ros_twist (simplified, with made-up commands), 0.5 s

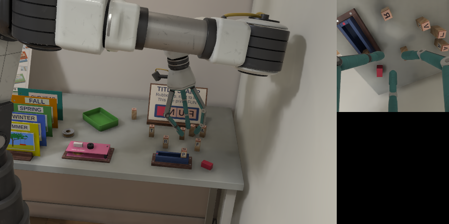R 494 -264 766, 10 -20 -98, 90 -41 17, 35, tips 0 -24 199, 20 12 199, -21 12 200. Base. Camera -390 -746 1358, 75 47 -47, 56 -82 7

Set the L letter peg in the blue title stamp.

twist: {linear: {x: 0.137, y: 0.063, z: -0.024}, angular: {x: 0.33, y: 0.01, z: -1.33}}
gripper: {position: 0.035}
thumb: {thumb_x: 0.000, thumb_y: 0.000, thumb_z: 0.000}
index: {index_x: 0.000, index_y: 0.000, index_z: 0.000}
middle: {middle_x: 0.000, middle_y: 0.000, middle_z: 0.000}
cmd_vel: {linear: {x: 0.000, y: 0.000}, angular: {z: 0.000}}
